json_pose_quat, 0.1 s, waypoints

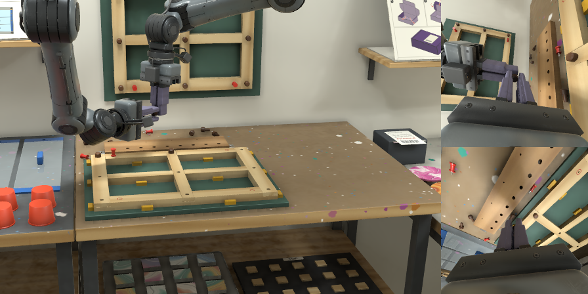R 278 -62 125, -5 8 -100, -87 -50 0, 8. L 262 -35 122, 50 -86 -9, -5 8 -100, 14. Base. Camera -1243 595 608, 83 -46 -33, -48 -88 2
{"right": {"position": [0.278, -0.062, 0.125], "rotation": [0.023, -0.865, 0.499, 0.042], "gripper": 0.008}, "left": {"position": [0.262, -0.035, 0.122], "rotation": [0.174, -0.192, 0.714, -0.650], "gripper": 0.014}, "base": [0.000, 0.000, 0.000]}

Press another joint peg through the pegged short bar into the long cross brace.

{"right": {"position": [0.278, -0.063, 0.125], "gripper": 0.022}, "left": {"rotation": [0.172, -0.190, 0.712, -0.654], "gripper": 0.000}}
